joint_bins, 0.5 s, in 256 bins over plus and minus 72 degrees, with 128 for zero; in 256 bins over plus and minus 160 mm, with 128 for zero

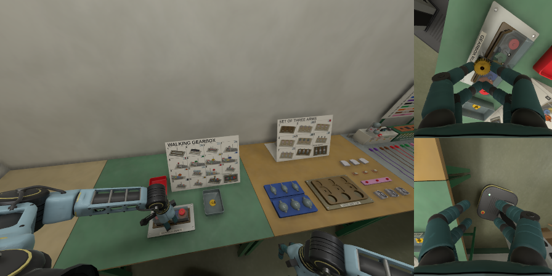R joints 52 76 -100 133 -132 65 49, 262 -255 129, -1 0 -100, -95 -32 1, 41, tips 19 -29 131, 19 28 131, -19 28 131, -19 -29 131. L joints 41 62 -85 117 -131 65 109, 332 227 94, 4 -3 -100, 69 73 0, 22, tips 18 18 130, 19 -20 131, -19 -6 126, -19 5 126. Torso joints 831. Base. Camera 136 17 780, 74 15 -66, 20 -98 0

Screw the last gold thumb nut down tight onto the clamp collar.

128 128 128 128 128 128 128 95 128 128 128 128 128 128 128 128 128 128 128 128 138 129 115 130 134 126 25 15 128 128 128 128 128 128 128 128 128 128 128 128 128 128 128 128
